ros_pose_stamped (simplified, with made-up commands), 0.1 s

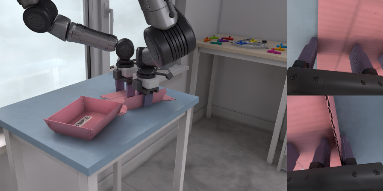R 371 -124 13, 1 4 -100, -27 -96 -5, 24. L 406 -2 16, -1 -3 -100, -27 -96 4, 66. Camera -434 -693 436, 75 54 -38, 59 -81 3
right_pose: {position: {x: 0.3711, y: -0.1239, z: 0.0132}, orientation: {x: -0.990, y: 0.136, z: -0.003, w: 0.023}}
right_gripper: {position: 0.0240}
left_pose: {position: {x: 0.4061, y: -0.0025, z: 0.0156}, orientation: {x: 0.991, y: -0.135, z: -0.003, w: 0.018}}
left_gripper: {position: 0.0657}

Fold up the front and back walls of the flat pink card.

right_pose: {position: {x: 0.3708, y: -0.1219, z: 0.0112}, orientation: {x: -0.990, y: 0.137, z: -0.004, w: 0.026}}
right_gripper: {position: 0.0231}
left_pose: {position: {x: 0.4029, y: -0.0094, z: 0.0268}, orientation: {x: 0.990, y: -0.136, z: -0.005, w: 0.025}}
left_gripper: {position: 0.0640}
